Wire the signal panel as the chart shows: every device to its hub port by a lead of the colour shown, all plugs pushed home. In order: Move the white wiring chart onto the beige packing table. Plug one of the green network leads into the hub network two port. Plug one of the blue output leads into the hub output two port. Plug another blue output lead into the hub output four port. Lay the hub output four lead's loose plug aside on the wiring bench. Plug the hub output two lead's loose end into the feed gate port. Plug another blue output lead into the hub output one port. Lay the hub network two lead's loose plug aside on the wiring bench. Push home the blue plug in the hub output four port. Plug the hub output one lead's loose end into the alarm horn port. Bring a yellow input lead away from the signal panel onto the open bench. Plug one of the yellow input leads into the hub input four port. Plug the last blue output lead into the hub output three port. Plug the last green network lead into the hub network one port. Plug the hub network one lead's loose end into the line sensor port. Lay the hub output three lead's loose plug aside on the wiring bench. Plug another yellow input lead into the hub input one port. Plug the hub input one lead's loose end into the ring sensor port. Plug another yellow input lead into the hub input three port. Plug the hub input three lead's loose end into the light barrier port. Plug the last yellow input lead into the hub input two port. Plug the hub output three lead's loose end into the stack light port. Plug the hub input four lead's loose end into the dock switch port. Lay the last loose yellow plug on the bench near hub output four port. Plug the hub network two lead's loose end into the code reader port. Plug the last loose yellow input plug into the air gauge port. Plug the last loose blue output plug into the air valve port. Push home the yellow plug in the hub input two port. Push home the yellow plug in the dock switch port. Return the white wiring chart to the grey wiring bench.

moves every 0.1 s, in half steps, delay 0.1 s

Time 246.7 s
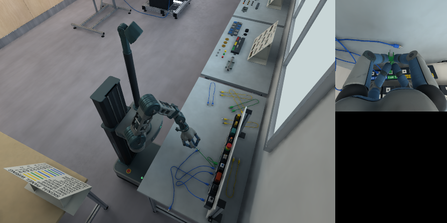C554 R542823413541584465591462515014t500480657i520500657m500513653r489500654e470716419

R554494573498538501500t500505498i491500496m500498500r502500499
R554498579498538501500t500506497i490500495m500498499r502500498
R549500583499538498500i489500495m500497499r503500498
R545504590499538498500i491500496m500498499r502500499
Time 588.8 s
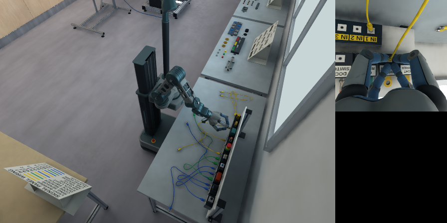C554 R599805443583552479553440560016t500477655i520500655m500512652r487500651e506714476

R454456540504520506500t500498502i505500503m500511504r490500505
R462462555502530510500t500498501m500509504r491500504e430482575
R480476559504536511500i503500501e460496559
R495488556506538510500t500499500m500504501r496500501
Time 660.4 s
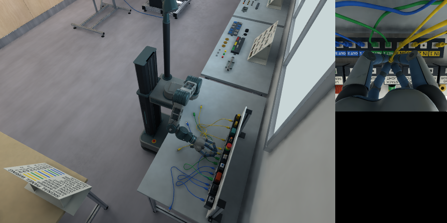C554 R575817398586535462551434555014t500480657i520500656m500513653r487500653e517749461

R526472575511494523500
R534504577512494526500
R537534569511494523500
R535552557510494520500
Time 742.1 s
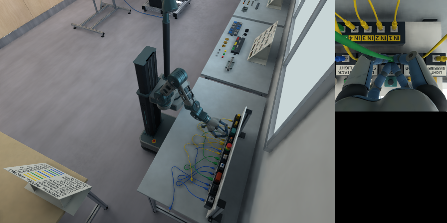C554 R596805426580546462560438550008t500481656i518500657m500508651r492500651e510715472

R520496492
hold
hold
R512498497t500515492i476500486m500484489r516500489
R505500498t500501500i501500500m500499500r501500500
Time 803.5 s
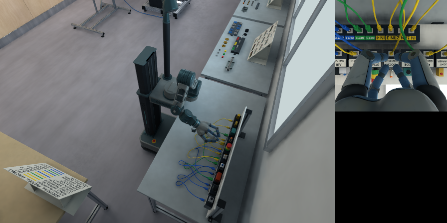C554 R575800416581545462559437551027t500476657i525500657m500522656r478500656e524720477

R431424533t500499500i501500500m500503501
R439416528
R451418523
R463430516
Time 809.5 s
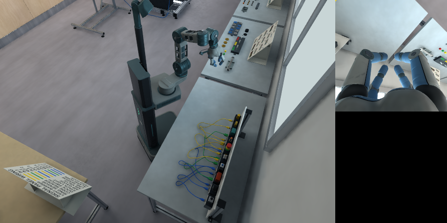C554 R587751553534594504558476578032t500474657i526500657m500525657r475500657e517709574

R500500498 B496499553
B496499547
B497500540
B497500533
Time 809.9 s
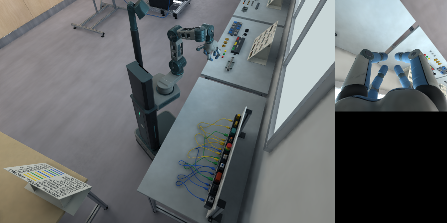C554 R581751568533594509545476586032t500474657i526500657m500525657r475500657e508709579

B498500525
R500500498 B499500516
R502500498500502500500 B500500507
B497500502
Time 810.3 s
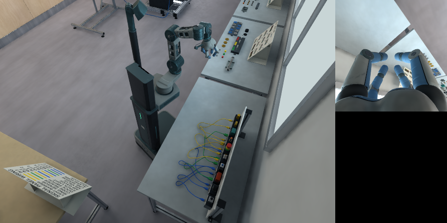C554 R578751575532594512539476589032t500474657i526500657m500525657r475500657e504709581

B490500499
B480500497
B470500495
B462500493
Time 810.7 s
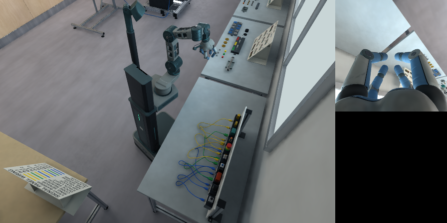C554 R574751571532594511540476589032t500474657i526500657m500525657r475500657e500709578

B455500493
B448500493
B442500493
B437501492
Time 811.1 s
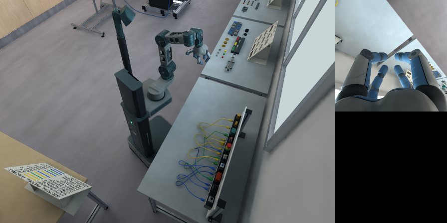C554 R559751555532594511541476588032t500474657i526500657m500525657r475500657e487709564

B434501491
B433501493
B432501494
B433501494
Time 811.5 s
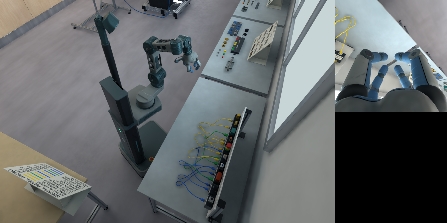C554 R538751532532594510543476587032t500474657i526500657m500525657r475500657e467709544

B436501495
B439500496
B444500496
B450500495
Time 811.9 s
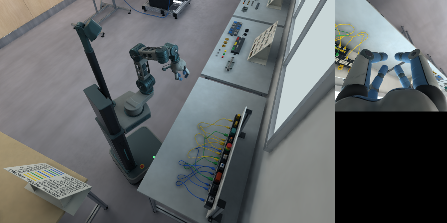C554 R518751512532594510544476586032t500474657i526500657m500525657r475500657e446709524

B458500495
B466500497
B474500498
B483500499
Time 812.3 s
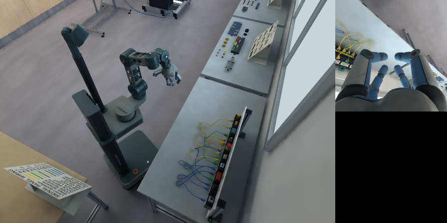C554 R505751499533594509545476586032t500474657i526500657m500525657r475500657e432709511

hold
B499500497
B500500491
B500500482
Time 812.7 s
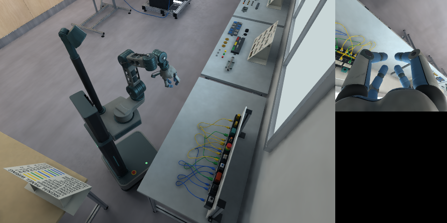C554 R504751497533594509546476585032t500474657i526500657m500525657r475500657e429709508

B500500473
R502502500 B500500464
B499500457
R500500498 B499500451
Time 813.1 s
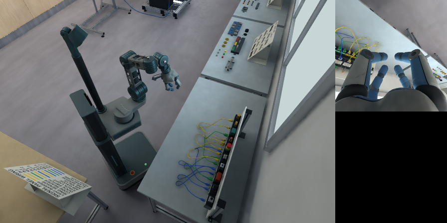C554 R506751487533594506554476581032t500474657i526500657m500525657r475500657e432709506

B499500444
R502500498 B499500438
B499500433
B499500429
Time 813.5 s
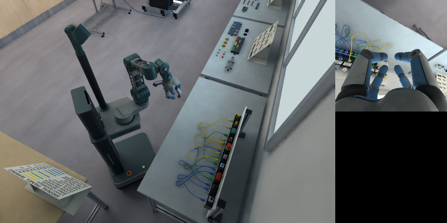C554 R508751466534594500567476570032t500474657i526500657m500525657r475500657e439709499

B498500425
B498500422
B498500420
B499500418
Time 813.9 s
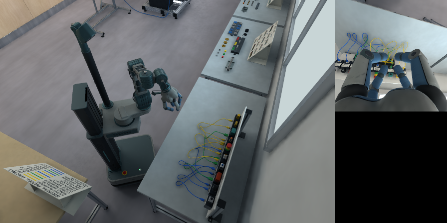C554 R506751440533594492581476553032t500474657i526500657m500525657r475500657e446709488

B499500418
B498500418
B498500420
B498500422
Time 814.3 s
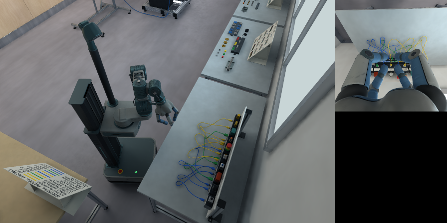C554 R496751414530594484592476531032t500474657i526500657m500525657r475500657e450709475

R500500500 B498500425
B499500428
B499500433
B499500439
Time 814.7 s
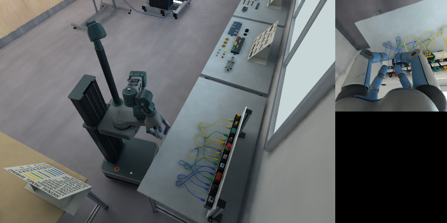C554 R482751392526594478597476509032t500474657i526500657m500525657r475500657e451709462

B499500445
B499500452
R502500501 B499500459
B499500466
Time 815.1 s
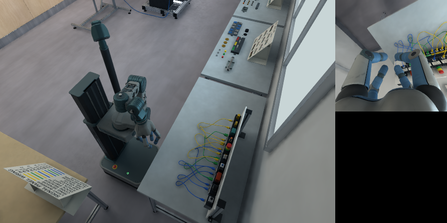C554 R470751379522594474597476494032t500474657i526500657m500525657r475500657e450709452

B499500474
B499500482
R501498503 B500500490
hold
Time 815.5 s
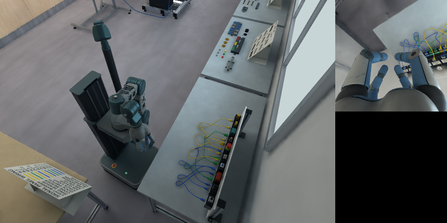C554 R463751374520594473596476487032t500474657i526500657m500525657r475500657e449709448

hold
hold
B500500500 E501500
E515499
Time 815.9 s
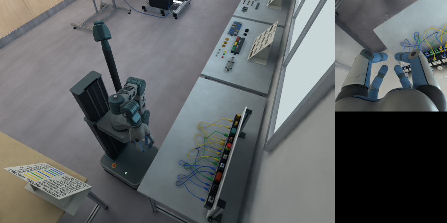C554 R463751374520594472596476486032t500474657i526500657m500525657r475500657e449709448

E543497
E577494
E607492
E626490
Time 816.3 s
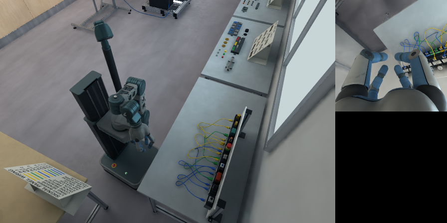C554 R463751374520594472596476486032t500474657i526500657m500525657r475500657e449709448

E629490
E616491
E588493
E552496
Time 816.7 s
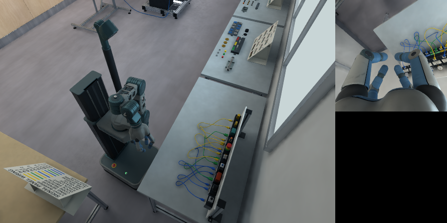C554 R463751374520594472596476486032t500474657i526500657m500525657r475500657e449709448

hold
hold
hold
hold
